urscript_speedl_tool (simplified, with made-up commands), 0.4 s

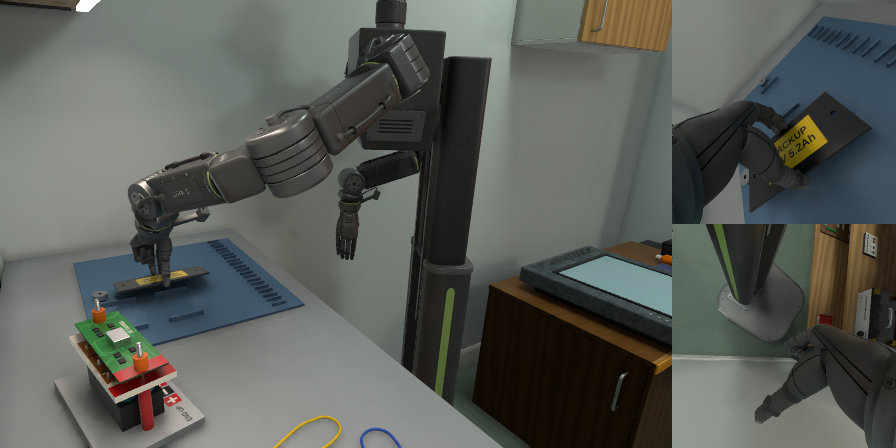R 63 481 1300, 2 80 60, -6 60 -80, 81, tips 13 -10 103, 18 89 104, 3 90 105, -11 90 102, -24 88 86. L -330 382 821, 4 100 -7, 55 -8 -83, 66, tips 12 2 104, 20 -76 105, 5 -78 105, -8 -34 48, -18 -34 43. Base. Camera 1285, 1 31 95, 100 -3 0

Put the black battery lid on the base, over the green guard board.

right: speedl(in_tool([0.000, 0.000, 0.000, 0.00, 0.00, 0.00]), a=5)
right: rq_move(0)
right: set_thumb([0.000, 0.000, 0.000])
right: set_index([0.000, 0.000, 0.000])
right: set_middle([0.000, 0.000, 0.000])
right: set_ring([0.000, 0.000, 0.000])
right: set_little([0.000, 0.000, 0.000])
left: speedl(in_tool([-0.047, 0.121, -0.080, 0.05, 0.04, -0.65]), a=5)
left: rq_move(93)
left: set_thumb([0.000, 0.000, 0.000])
left: set_index([0.000, 0.000, 0.000])
left: set_middle([0.000, 0.000, 0.000])
left: set_ring([0.000, -0.002, -0.002])
left: set_little([-0.001, -0.002, 0.000])
set_base([0.000, 0.000, 0.000])
